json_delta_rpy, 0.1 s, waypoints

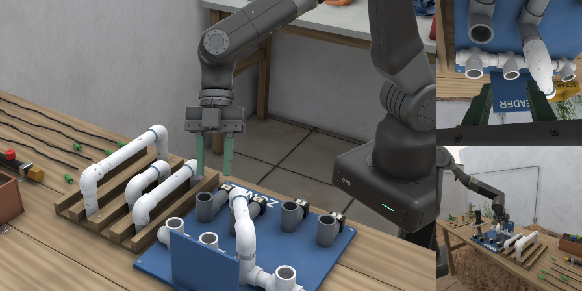R 577 -71 144, 39 46 -80, -67 73 10, 42. Camera 1078 638 729, -50 -69 -52, -81 59 -1

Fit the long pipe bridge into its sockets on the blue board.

{"arm": {"position": {"x": -0.5, "y": -22.8, "z": -4.6}, "rotation": {"roll": -1.0, "pitch": -1.0, "yaw": -5.5}}}
